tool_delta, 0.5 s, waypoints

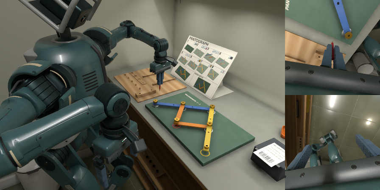R -73 445 376, -1 100 0, -58 0 -82, 110. L 80 536 1016, -1 100 1, -77 0 -64, 6. Base. Camera 676, -2 52 86, 100 3 0

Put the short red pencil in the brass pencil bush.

R500500500500500500500 L675558493500502519494 B500500500
